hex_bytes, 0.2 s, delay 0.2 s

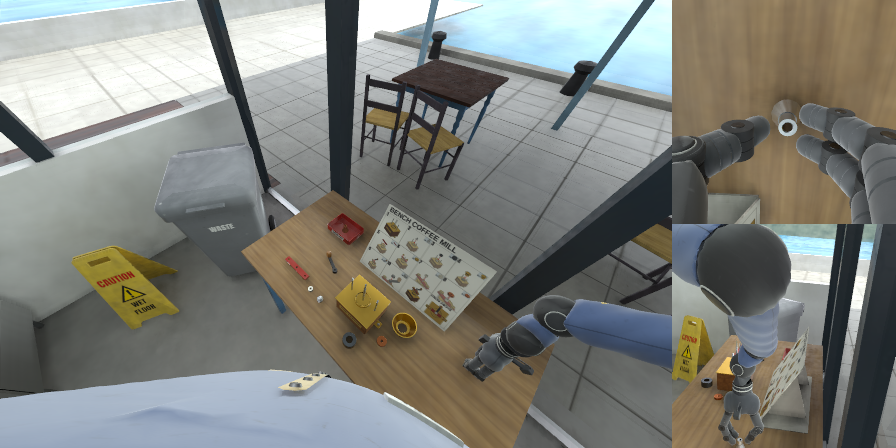R 459 901 163, -1 100 0, -71 0 -70, 24, tips 0 -24 176, 15 23 179, -15 23 178. Camera 947, 0 77 64, 100 1 0

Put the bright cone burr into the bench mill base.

80080280A800800800D6B800800800800800800800800800
